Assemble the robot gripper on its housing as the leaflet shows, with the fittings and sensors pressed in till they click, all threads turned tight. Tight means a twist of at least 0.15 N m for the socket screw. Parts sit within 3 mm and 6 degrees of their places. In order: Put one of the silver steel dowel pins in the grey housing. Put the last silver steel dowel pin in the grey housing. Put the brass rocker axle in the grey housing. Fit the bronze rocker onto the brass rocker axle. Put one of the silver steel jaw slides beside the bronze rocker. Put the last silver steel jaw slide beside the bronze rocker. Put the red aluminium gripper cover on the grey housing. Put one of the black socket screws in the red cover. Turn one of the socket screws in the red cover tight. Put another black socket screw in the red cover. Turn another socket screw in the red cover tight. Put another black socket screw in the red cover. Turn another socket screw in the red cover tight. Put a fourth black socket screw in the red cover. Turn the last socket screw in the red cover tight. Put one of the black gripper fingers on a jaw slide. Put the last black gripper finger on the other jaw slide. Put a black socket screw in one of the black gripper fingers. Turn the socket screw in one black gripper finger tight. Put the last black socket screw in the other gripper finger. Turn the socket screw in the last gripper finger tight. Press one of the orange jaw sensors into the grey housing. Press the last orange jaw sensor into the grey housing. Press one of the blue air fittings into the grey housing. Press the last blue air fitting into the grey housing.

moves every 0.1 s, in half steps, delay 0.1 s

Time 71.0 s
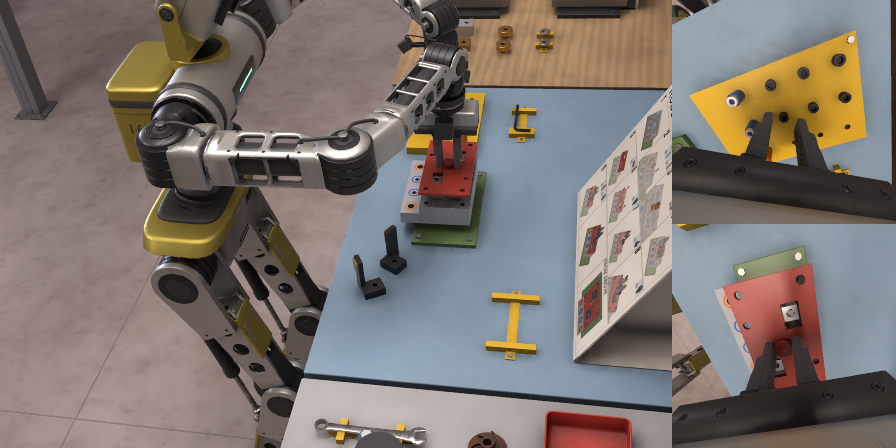C540 R522754586500600500598500479021e480702527 L525771655500600500571500570028e481697709

hold
hold
hold
R500504500
R500512500
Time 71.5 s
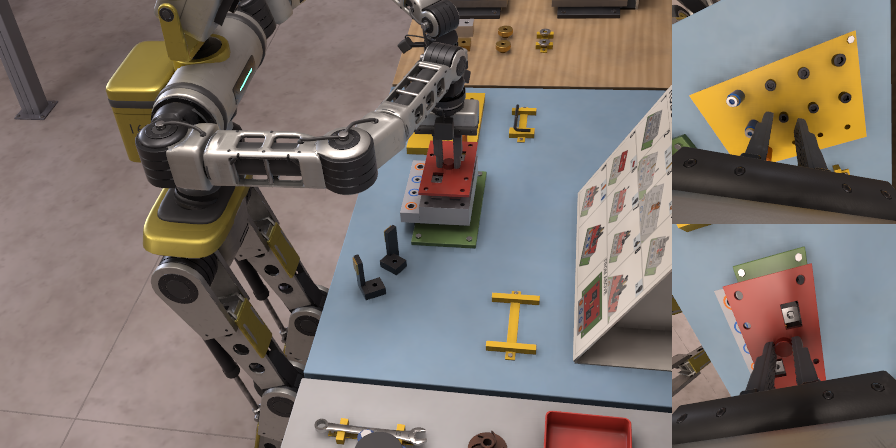C540 R522755586500600500598500479021e480703527 L525771655500600500571500570028e481697709

R501516498
R500514500
R500512500
R500512500
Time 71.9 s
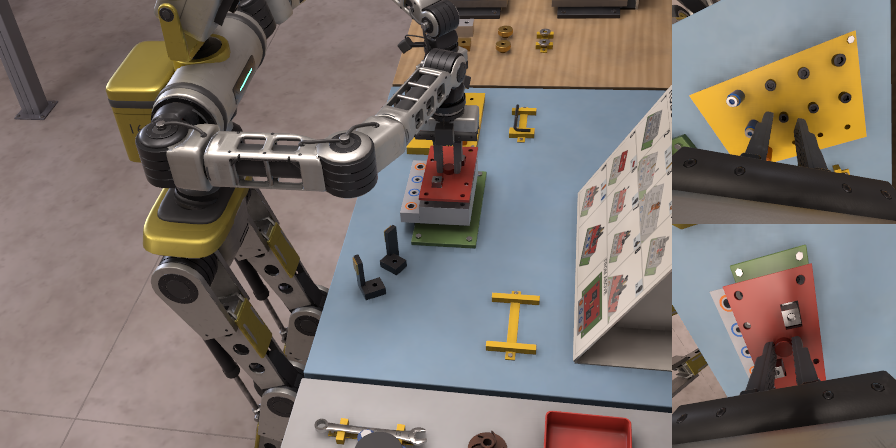C540 R522758586500600500598500479021e480704527 L525771655500600500571500570028e481697709

R500508500
hold
hold
R500506500
R500512500
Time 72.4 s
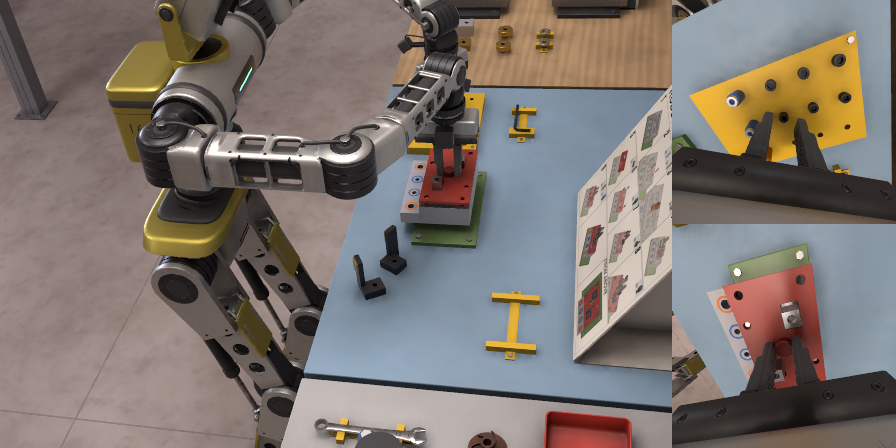C540 R522759586500600500598500479021e480705527 L525771655500600500571500570028e481697709

hold
R501502498500500500510
hold
hold
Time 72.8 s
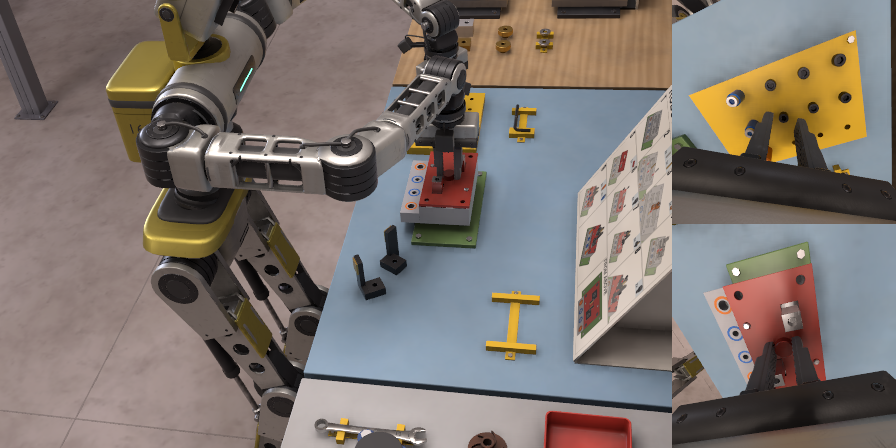C540 R522761586500600500598500479031e480706527 L525771655500600500571500570028e481697709

hold
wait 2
R499482502 L500516500
R498462499500502500500 L500528500
R489442486500508500500 L500522500
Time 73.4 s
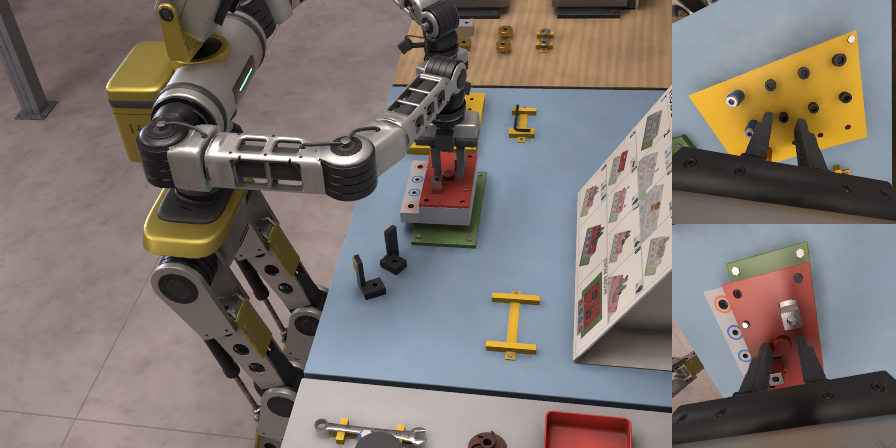C540 R522758586500600500598500478031e480704527 L526773655500600500571500570028e482698708

R476436465500520500519
R455462439500536500500
R436496416500548500500 L498500499
R429514404500554500500
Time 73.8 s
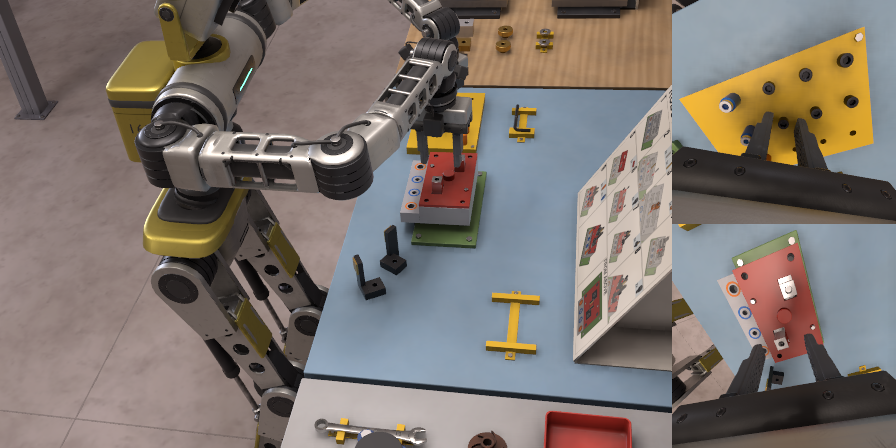C540 R515749576501600500592499460050e475700512 L526775655500600500571500570028e482698708

R427518403501558503500
R426518405501558503500
R426518405499556502500
R427518403499556502500
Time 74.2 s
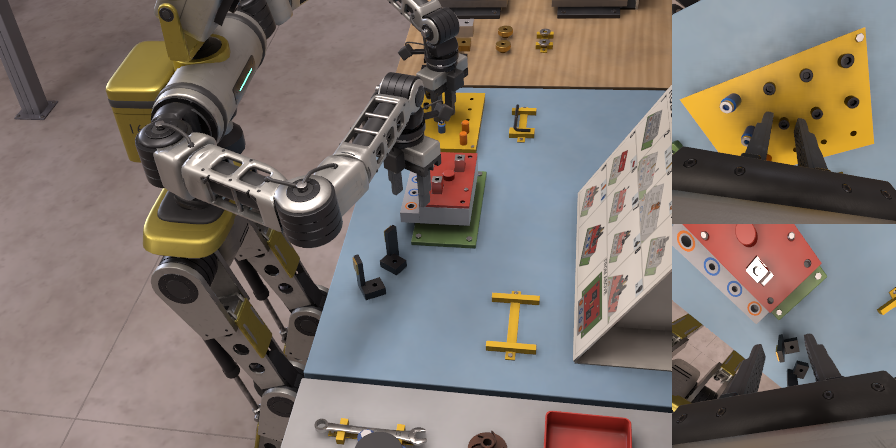C540 R499752556501600500567500426050e459703491 L525775655500600500571500570028e482698708

R430520406499556502500
R440528422499546502500
R456536441499534502500
R477536468499520502500
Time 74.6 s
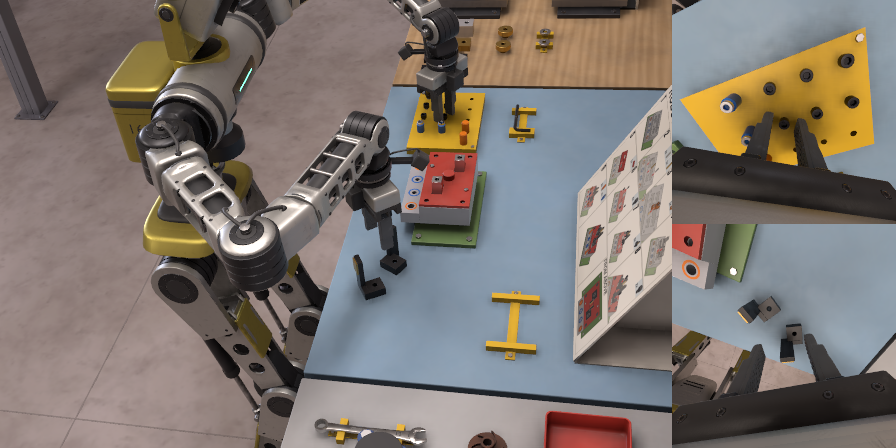C540 R485757537501600500536500407050e441705478 L525775655500600500571500570028e482698708

R491528490 L500500500500500500472
R498514499
R500504500
hold
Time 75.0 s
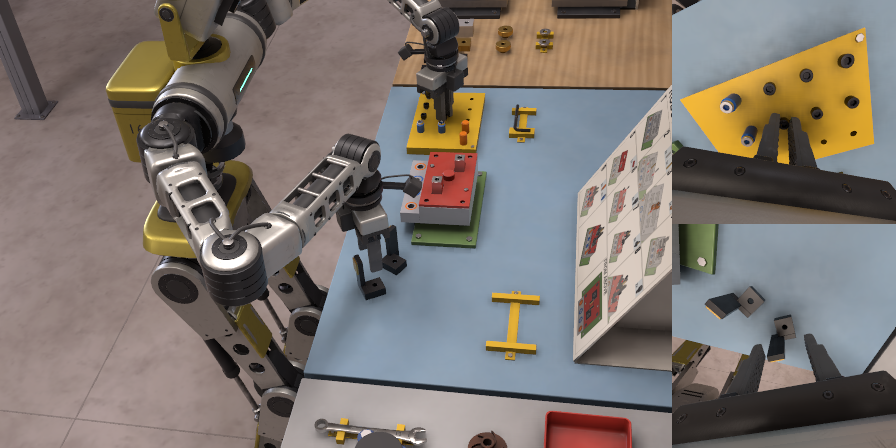C540 R483761535500600500531500405050e439707478 L525775655500600500571500570012e482698708

hold
hold
L500482500
L502462496500496500500
L499442482500480500500
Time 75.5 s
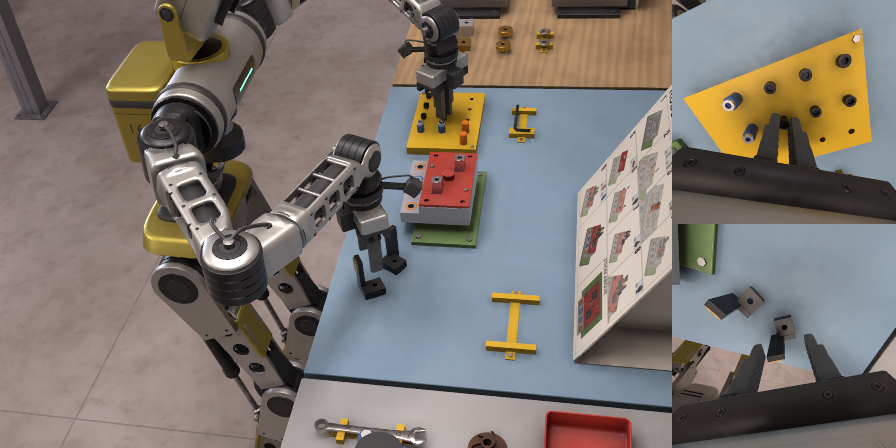C540 R483761535500600500531500405050e439707478 L525771655500600500571500571012e481697709

L494436465500458500500
L492448444500436500500
L489466430500422500500e532474462
Re498494499 L489478425500414500500e534472456
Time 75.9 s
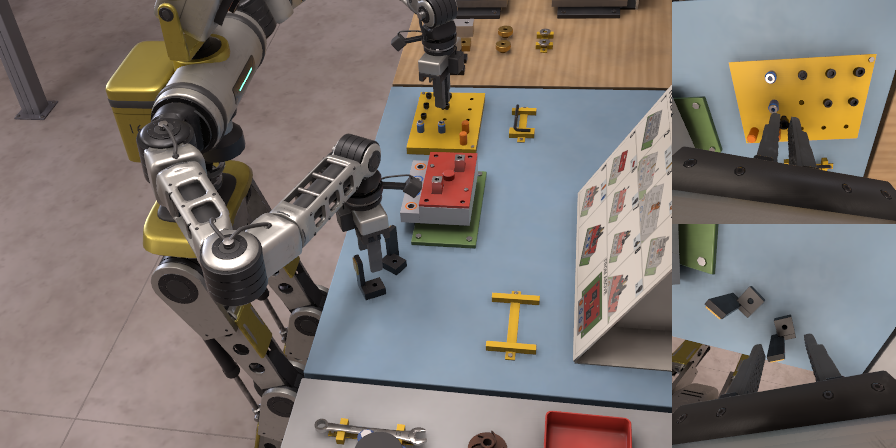C540 R483762535500600500531500405050e440707478 L524760644500600500534500594012e486692704

L489482425500412500500
L487482425500412500500
L487484425500412500500
L489484425498412499500
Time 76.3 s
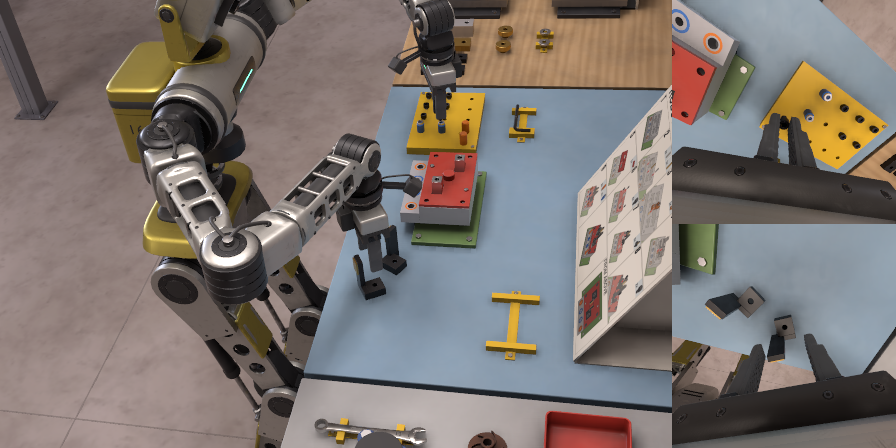C540 R483761535500600500531500405050e440706478 L521756628500600500470500595012e493688693

L489482425498412499500e526474441
L489482425500412500500
L488486427501412498500
L490498432501420498500
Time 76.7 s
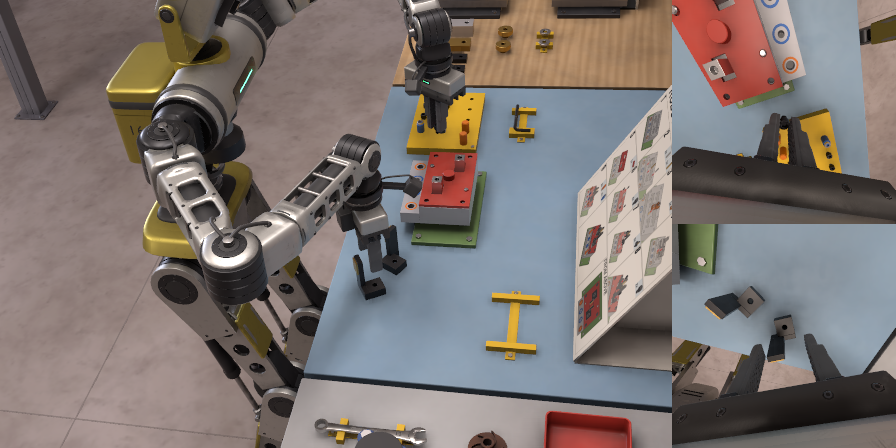C540 R483762535500600500531500405050e440706478 L518753612500600500418500558012e498683679

L492512444498434499500
L495520467497460501500
L498522488500484500500
hold
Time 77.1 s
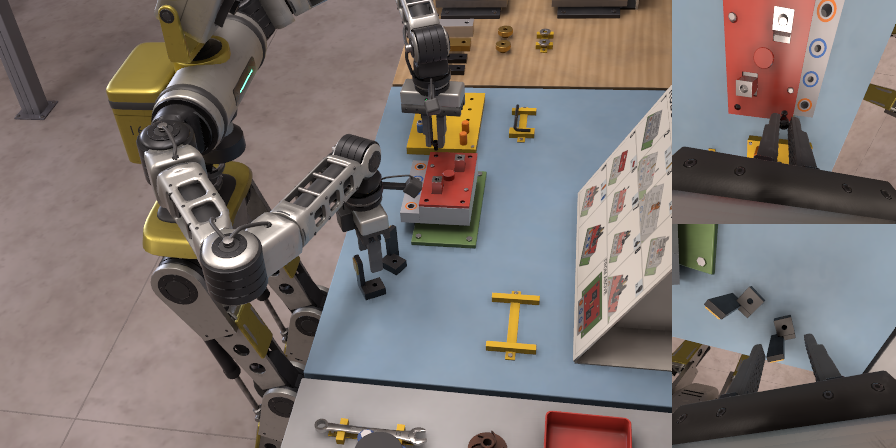C540 R483761535500600500531500405050e440706478 L517756604500600500404500529012e501683671

L500506500
hold
L499500502
L499500502
L499504502
L501508503
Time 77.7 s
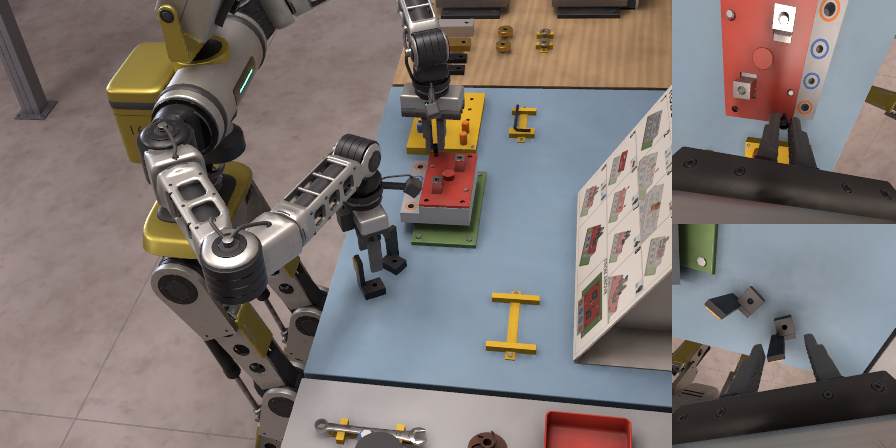C540 R483761535500600500531500405050e440706478 L517757604500600500404500529012e501683672

L501512503
L500512500
hold
L500502500
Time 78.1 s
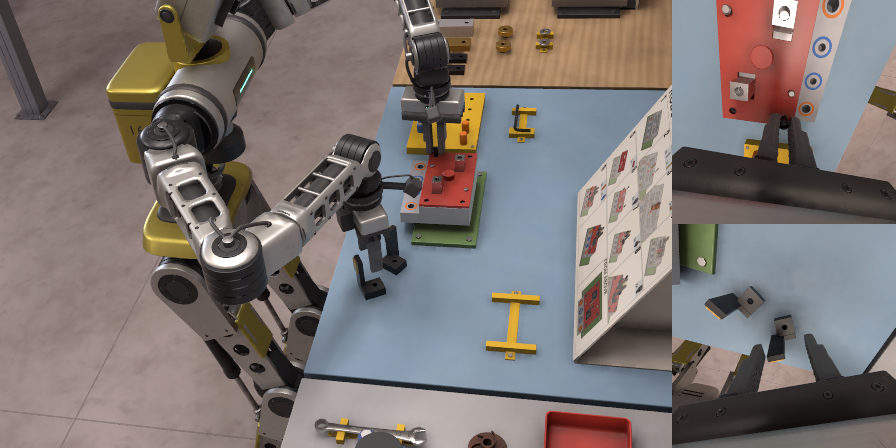C540 R483761535500600500531500405050e440706478 L517759604500600500404500529012e501684671

hold
hold
L500504500
L500508500
hold
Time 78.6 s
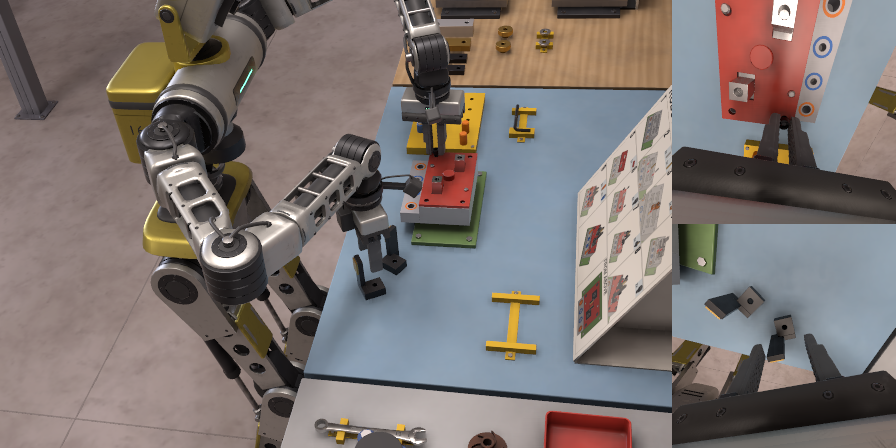C540 R483761535500600500531500405050e440706478 L517760604500600500404500529012e502685671

hold
L500500500500548500500
L500500500500594500500
L500500500500614500500e501506503
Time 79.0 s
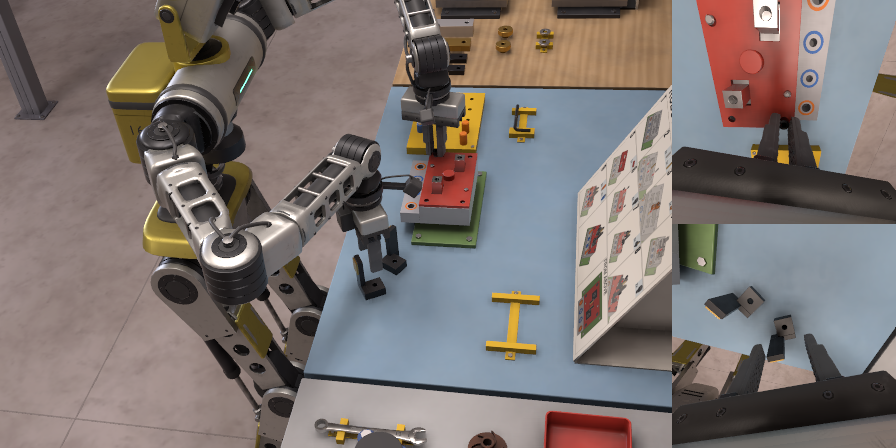C540 R483762535500600500531500405050e440706478 L517760604500600500419500559012e502686672

L500500500500614500500
L500500500500614500500
L499500502500616500500
L499500502500616500500
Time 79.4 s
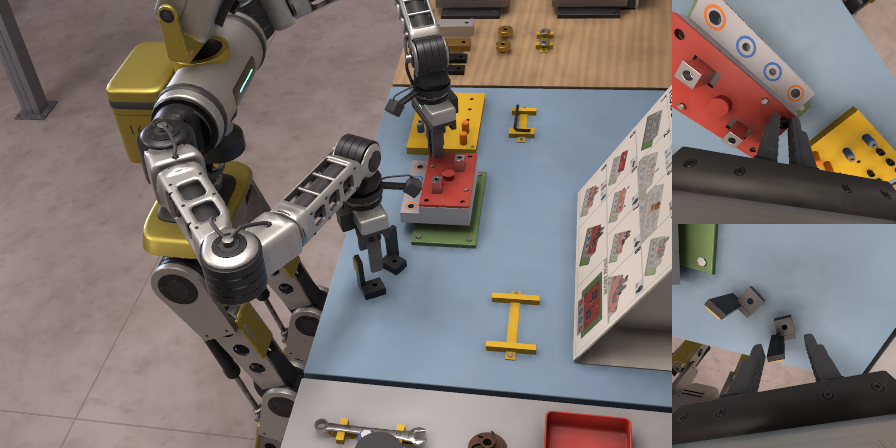C540 R483762535500600500531500405050e440706478 L517760604500600500492501600012e502688673

L499500502502614501500e501506503
L499500502502614501500
L499500502502616501500
L499500502502616501500
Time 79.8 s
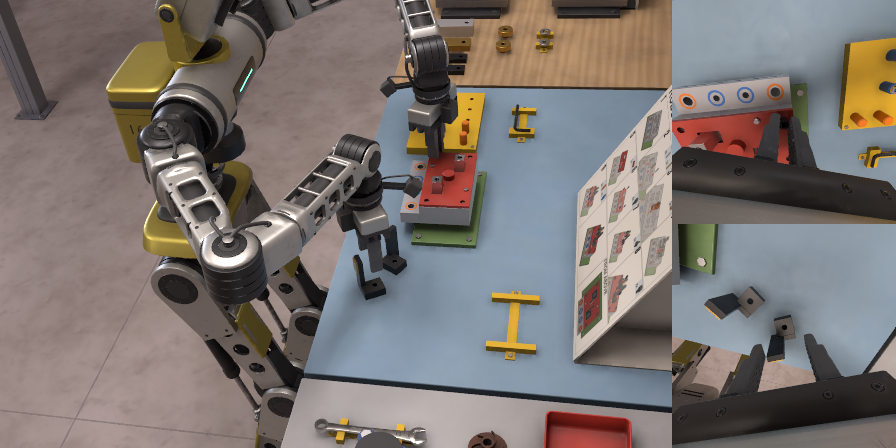C540 R483762535500600500531500405050e440706478 L517760604501600500570500571012e502690673

L499500502502616501500e501504498
L499500502502614501500
L499500502502614501500
L500500500501616503500
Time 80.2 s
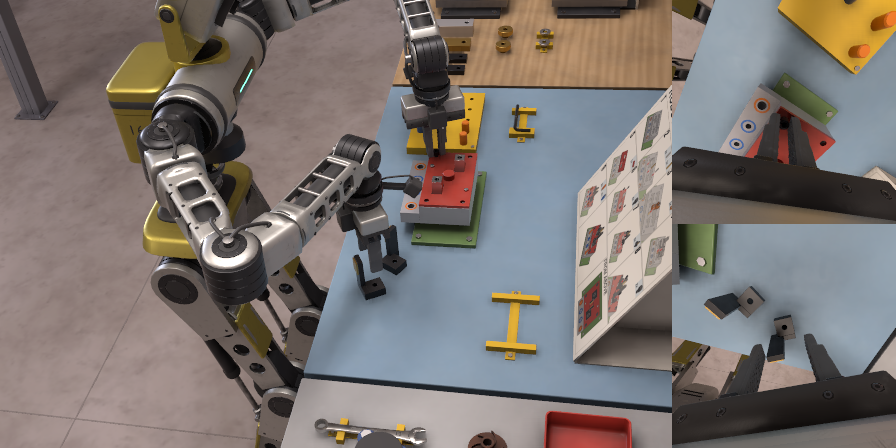C540 R483762535500600500531500405050e440706478 L517761604501600500600499494012e503692674

L500500500501616503500e501502498
L500500500500616500500
L500500500500616500500
L500500500501614503500
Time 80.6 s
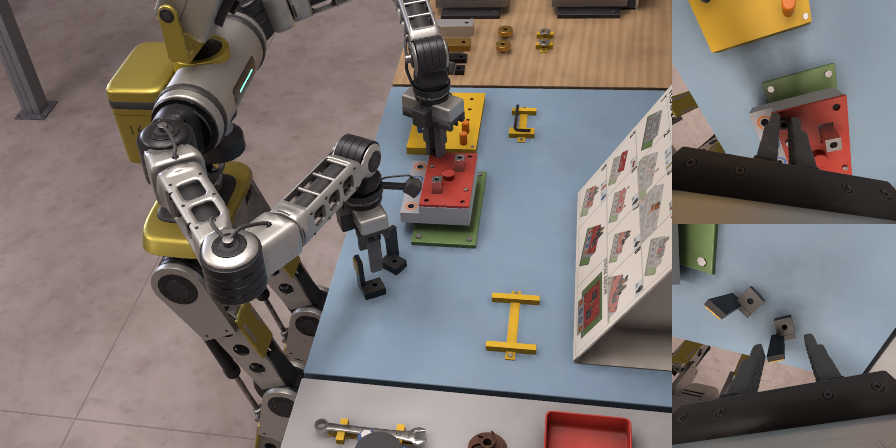C540 R483762535500600500531500405050e440706478 L517761604501600500560499420012e503693674

L500500500501614503500
L500500500500616500500e501502498
L500500500500616500500
L500500500502616501500
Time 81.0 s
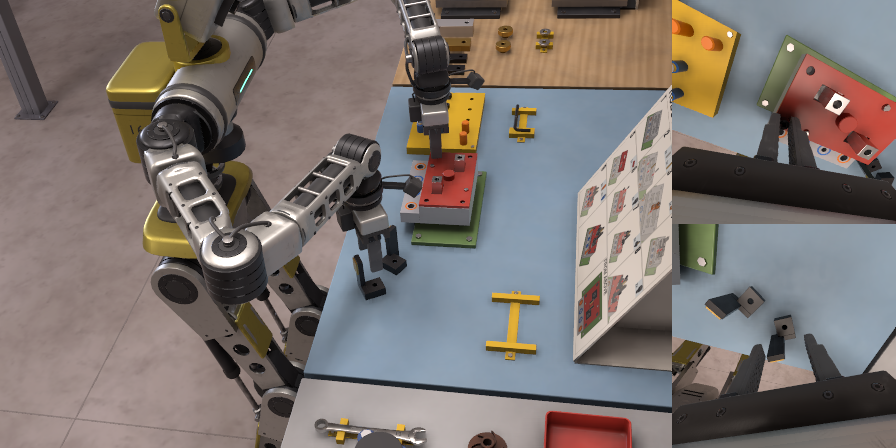C540 R483761535500600500531500405050e440706478 L517761604500600500479500402012e503694674

L500500500502614501500
L500500500500614500500
L500500500500608500500e499498502
L500500500502570501500
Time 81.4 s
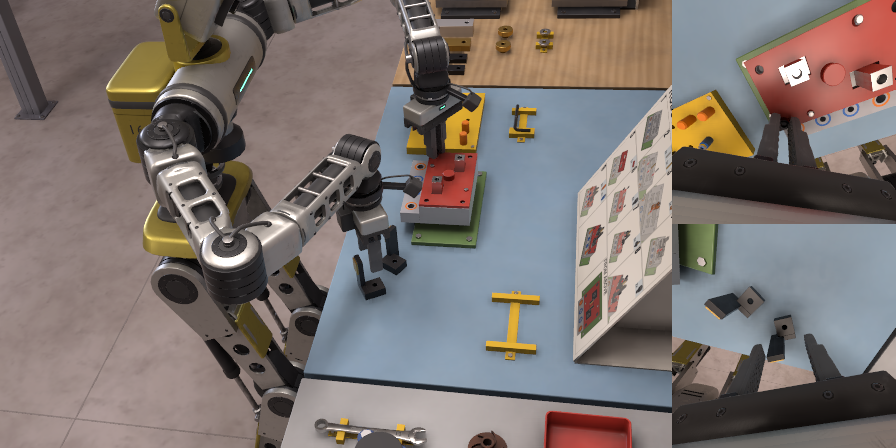C540 R483762535500600500531500405050e440706478 L517761604500600500413500450012e503695674

L500500500500528500510
L500500500500506500505
hold
hold
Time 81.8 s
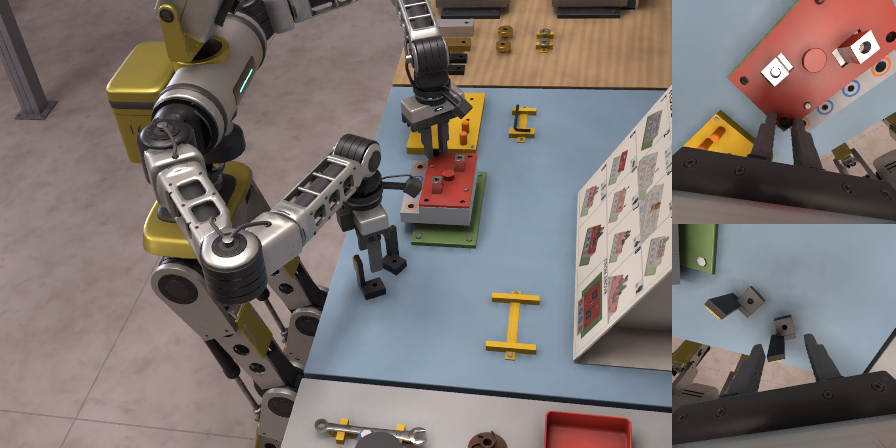C540 R483761535500600500531500405050e440706478 L517761604500600500408500461017e503695674

L500500500500490500500
L500500500500450500500
L500500500498406499500
L500500500498384499500
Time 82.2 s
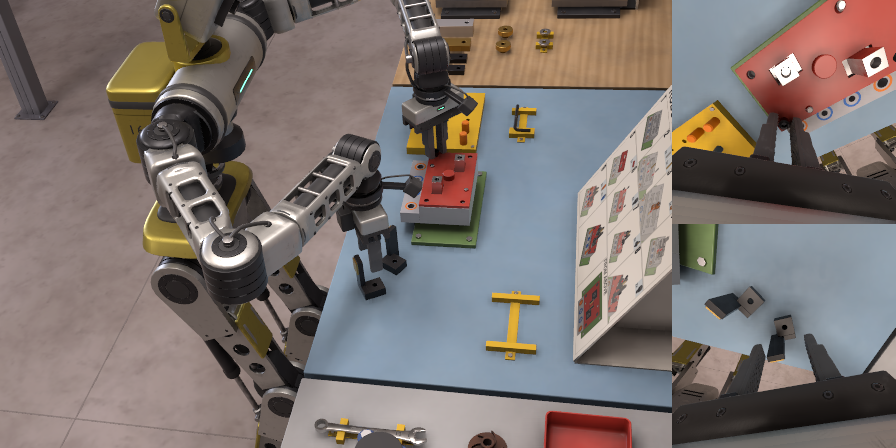C540 R483761535500600500531500405050e440706478 L517761604500600500428500431017e503695674

L500500500500380500500
L500500500500380500500e500488496
L500500500500380500500
L499500502500380500500
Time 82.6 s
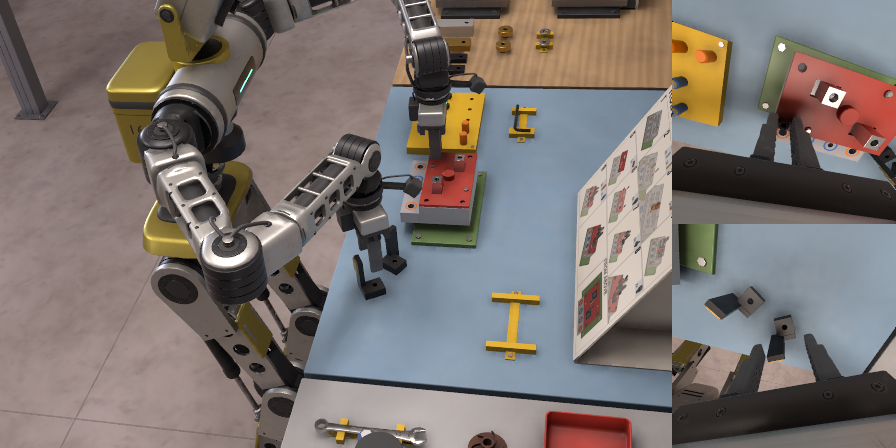C540 R483761535500600500531500405050e440706478 L517761604500600500508500400017e503694674

L500502500500380500500
L500500500500380500500
L500500500499380497500e499490497
L500500500499380497500
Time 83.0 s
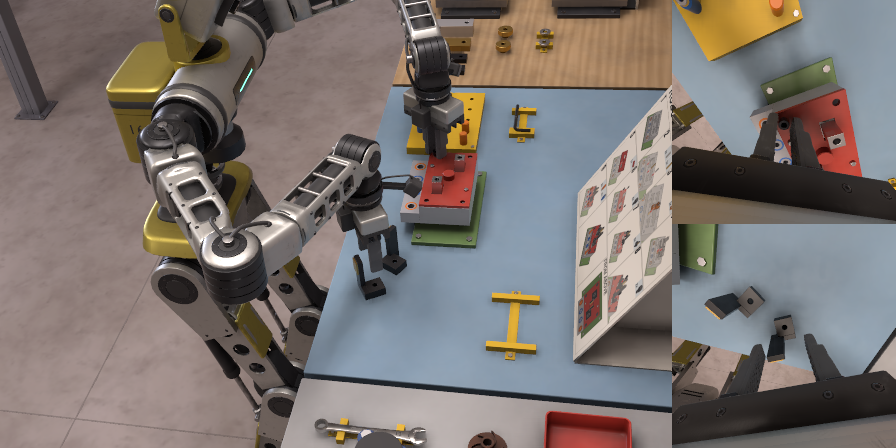C540 R483762535500600500531500405050e440706478 L517761604500600500583500444017e503693674

L500500500500380500500
L500500500500380500500
L500500500500380500500e499488497
L500500500500380500500
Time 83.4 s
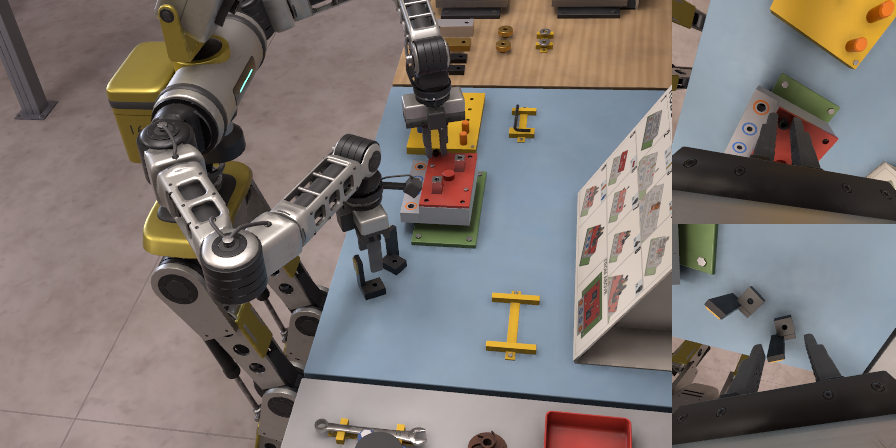C540 R483761535500600500531500405050e440706478 L517761604500600500596500529017e503691673

L500500500500380500500
L500500500501380498500
L500500500501380498500
L500500500499380497500e497488501
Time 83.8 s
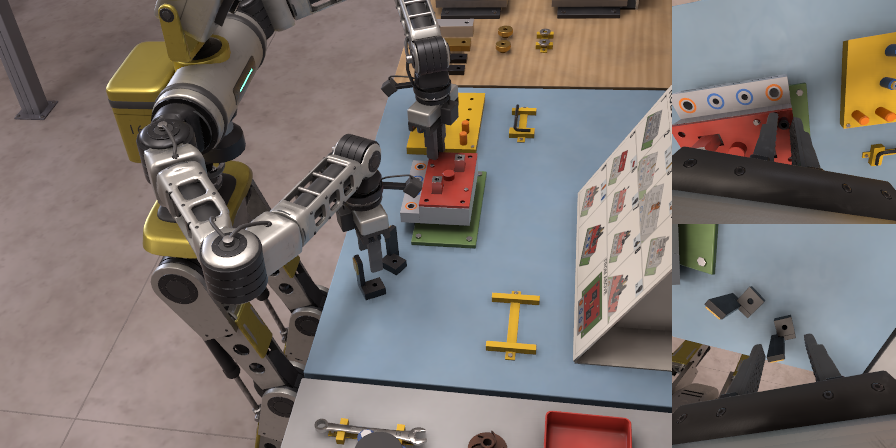C540 R483762535500600500531500405050e440706478 L517761604500600500537500593017e502690673

L500500500498380499500
L500498500500380500500
L500500500500380500500e498486495
L500500500500380500500
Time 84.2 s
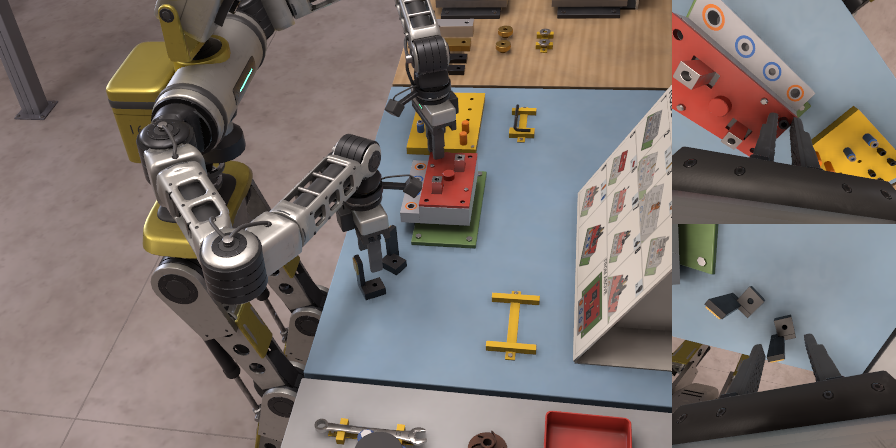C540 R483762535500600500531500405050e440706478 L517761604500600500451500587017e502687672

L500500500500386500500
R500500500 L500500500500408500500
L500500500500434500483
L500500500500464500500
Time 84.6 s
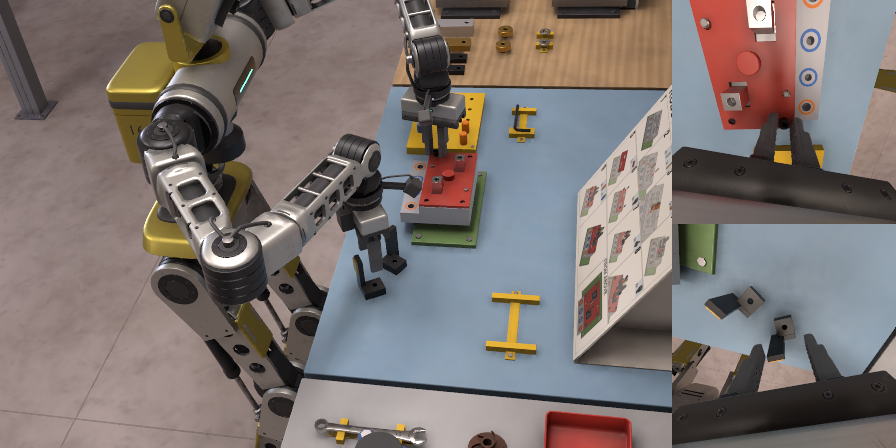C540 R483761535500600500531500405050e440706478 L517761604500600500407500536016e502686672

hold
hold
hold
hold
L500500500500550500500
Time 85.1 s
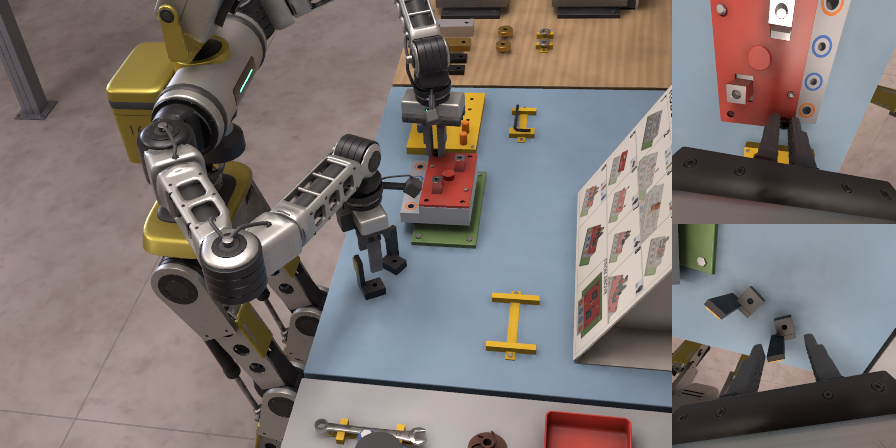C540 R483762535500600500531500405050e439706478 L517761604500600500405500531012e502686672

L500500500500600500500e501504503
L500500500500618500500
L500500500500620500500
L500500500500620500500
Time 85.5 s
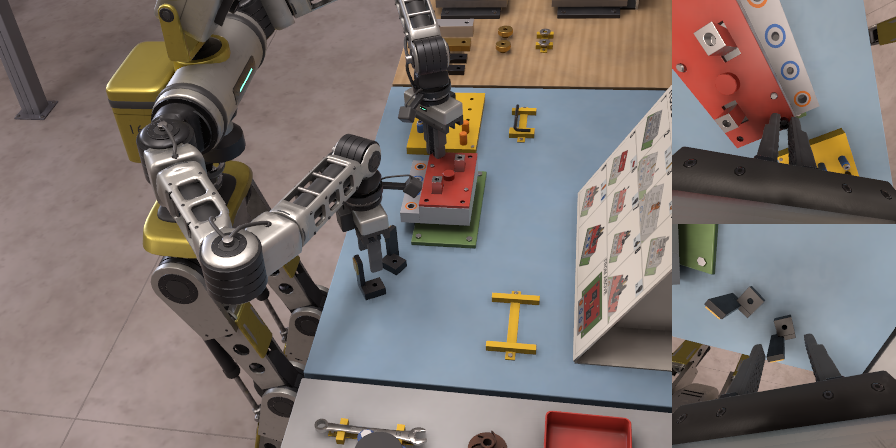C540 R483762535500600500531500405050e439706478 L517761604500600500456500590012e502687672

L500500500500620500500
L500500500500620500500e500508504
L500500500500620500500
L499500502502620501500
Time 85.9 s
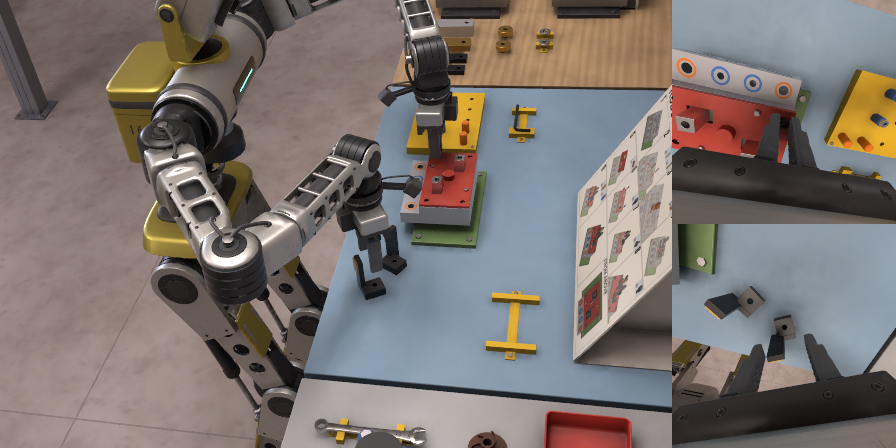C540 R483762535500600500531500405050e439706478 L517761604501600500543500591012e502690673

L499500502502620501500
L499500502501620503500e501502498
L499500502501620503500
L499500502500620500500
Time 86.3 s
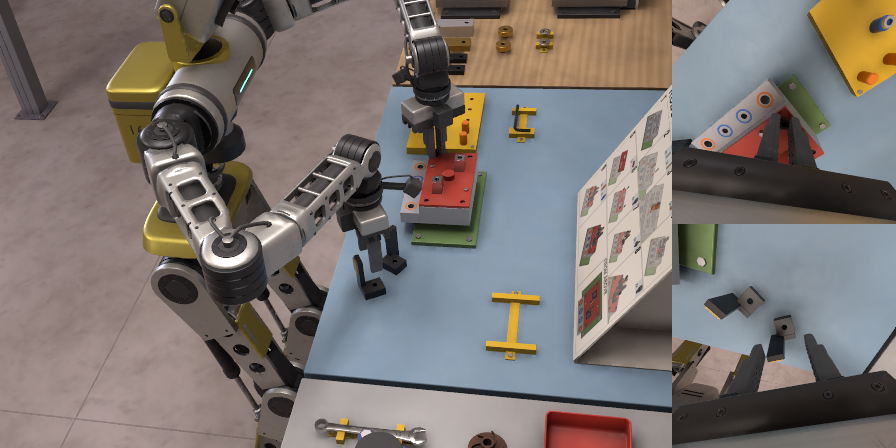C540 R483762535500600500531500405050e439706478 L517761604500600500597500523012e503691673

L499500502500620500500
L500500500502620501500
L500500500502620501500
L500500500500620500500e500502500
